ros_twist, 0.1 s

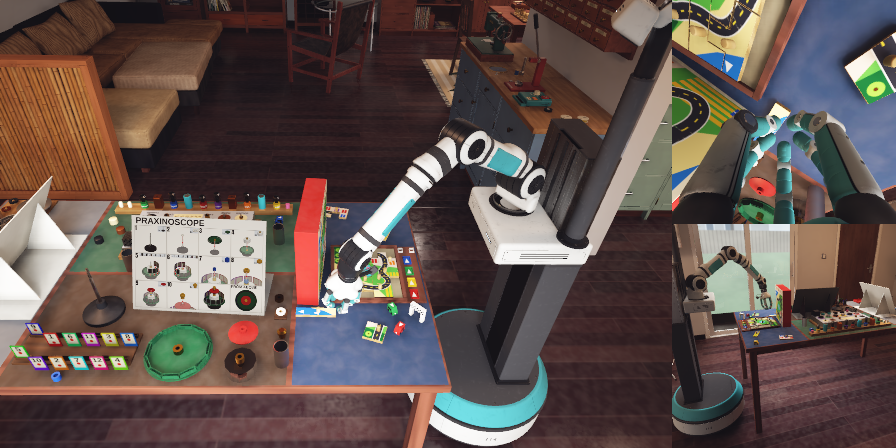R 634 259 858, 15 -23 -96, 43 89 -14, 23, tips 0 -19 147, 18 -6 147, 12 15 147, -11 16 146, -18 -6 147. Base. Camera 680 1213 1880, -3 -80 -60, -100 2 2

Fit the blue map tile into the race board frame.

twist: {linear: {x: 0.119, y: -0.032, z: -0.036}, angular: {x: -0.10, y: 0.04, z: 0.14}}
gripper: {position: 0.023}
thumb: {thumb_x: 0.000, thumb_y: 0.000, thumb_z: 0.000}
index: {index_x: 0.000, index_y: 0.000, index_z: 0.000}
middle: {middle_x: 0.000, middle_y: 0.000, middle_z: 0.000}
ring: {ring_x: 0.000, ring_y: 0.000, ring_z: 0.000}
little: {little_x: 0.000, little_y: 0.000, little_z: 0.000}
cmd_vel: {linear: {x: 0.000, y: 0.000}, angular: {z: 0.00}}
